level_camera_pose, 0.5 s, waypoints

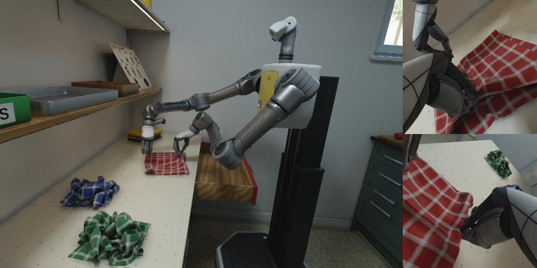R -264 444 1170, -8 100 0, 17 2 -99, 0, tips 18 49 134, 26 58 137, 6 48 132, -11 55 131. L -86 444 1204, -2 100 0, 100 2 5, 0, tips 19 -50 132, 25 -58 135, 7 -55 133, -11 -53 132. Base. Camera 1313, 2 26 97, 100 -7 0
R434611543492600500517502401000t500500500i500500500m500500500r500500500 L478611551498600500600502505000t500500500i500500500m500500500r500500500 B500500500

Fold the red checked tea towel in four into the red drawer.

R434609543492600500517502401000i499496499m500506503 L479610551498600499600502505000t503470483i496521490m500508496r500499500 B501500500
